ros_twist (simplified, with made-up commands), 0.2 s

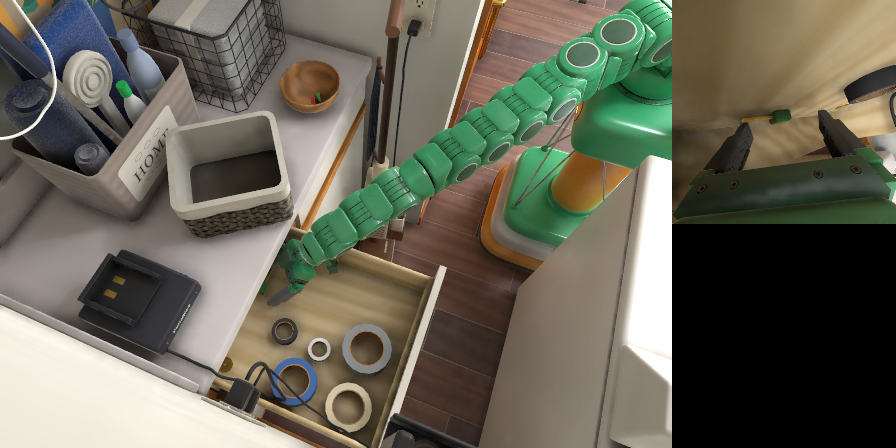R 745 812 32, 57 57 -59, -65 75 10, 92. Camera 424 1092 1104, 19 -41 -89, -92 -38 -3

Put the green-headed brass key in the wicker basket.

twist: {linear: {x: -0.016, y: 0.000, z: -0.014}, angular: {x: -0.04, y: 0.01, z: 0.00}}
gripper: {position: 0.092}
